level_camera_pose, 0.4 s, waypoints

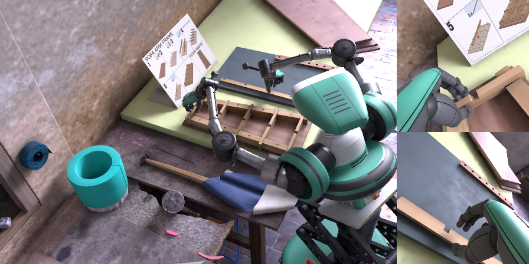R 188 1343 1572, 0 100 1, 48 -1 87, 28, tips 15 25 125, 24 68 125, 7 69 125, -10 40 66, -22 39 60. L -181 1348 1466, 0 100 1, 91 0 -41, 7, tips 15 -36 124, 24 -58 125, 6 -58 125, -10 -43 55, -22 -42 50. Base. Camera 1445, -9 71 70, 99 12 0
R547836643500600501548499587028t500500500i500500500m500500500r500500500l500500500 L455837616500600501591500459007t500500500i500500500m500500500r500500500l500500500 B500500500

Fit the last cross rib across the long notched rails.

Rt500501500i500499500r500500501 L454837616501600501591500459000t502486496i498507498m500507497
